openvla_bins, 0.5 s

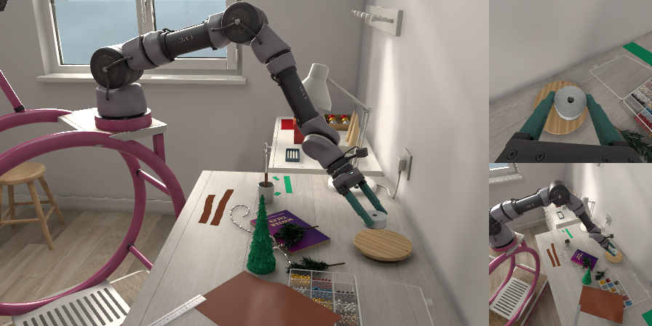R 341 140 1138, 54 80 -25, -69 26 -67, 61. Camera 646, -1 -93 -36

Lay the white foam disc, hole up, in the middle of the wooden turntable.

149 148 136 129 115 122 187
